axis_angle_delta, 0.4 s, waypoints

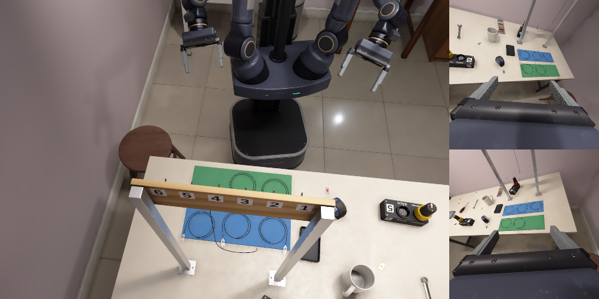R 331 -355 1138, 82 6 -57, -6 -98 -20, 110. L 445 147 1137, 64 -49 -60, -42 -87 26, 110. Base. Camera 1137 -326 1957, -50 2 -87, 8 100 -3

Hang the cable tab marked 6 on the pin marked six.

right position: 0.1 0.0 10.0
left position: 0.1 0.0 10.1
